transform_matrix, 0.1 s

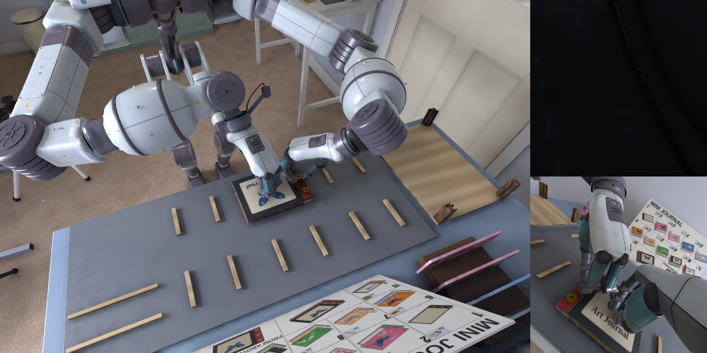R 729 60 848, 0 0 -100, 100 10 0, 0, tips 21 48 152, 33 69 154, 8 68 153. L 743 157 852, -6 -9 -99, 57 81 -11, 9, tips 23 -44 153, 34 -74 154, 8 -73 154. Base. Camera 1129 -100 1449, -56 23 -80, 41 91 -3
right matrix: -0.097 0.995 0.002 0.729 0.995 0.097 0.003 0.060 0.003 0.002 -1.000 0.848; gripper: 0.000; thumb: 0.021 0.048 0.152; index: 0.033 0.069 0.154; middle: 0.008 0.068 0.153
left matrix: -0.820 0.570 -0.062 0.743 0.573 0.815 -0.090 0.157 -0.001 -0.109 -0.994 0.852; gripper: 0.009; thumb: 0.023 -0.044 0.153; index: 0.034 -0.074 0.154; middle: 0.008 -0.073 0.154
base: 0.000 0.000 0.000

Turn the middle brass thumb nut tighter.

right matrix: -0.097 0.995 -0.005 0.729 0.995 0.097 -0.005 0.060 -0.005 -0.006 -1.000 0.834; thumb: 0.022 0.051 0.151; index: 0.033 0.068 0.154
left matrix: -0.820 0.568 -0.065 0.744 0.572 0.816 -0.089 0.157 0.002 -0.110 -0.994 0.850; gripper: 0.016; thumb: 0.023 -0.041 0.152; index: 0.034 -0.077 0.155; middle: 0.008 -0.076 0.153
